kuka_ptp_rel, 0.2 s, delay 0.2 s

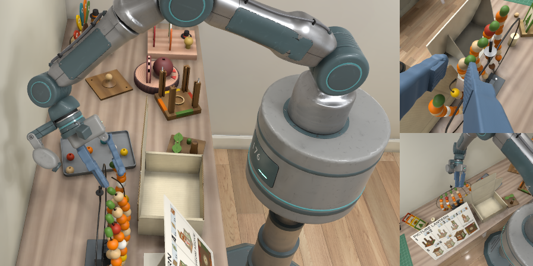R joints 13 60 77 33 81 62, 586 9 301, -36 64 -68, 92 11 -38, 29. Torso joints 426. Base. Camera 734 757 1218, -32 -64 -70, -93 35 10

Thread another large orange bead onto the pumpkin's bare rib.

PTP_REL {A1 0.39, A2 -2.46, A3 0.71, A4 1.14, A5 0.17, A6 1.29}
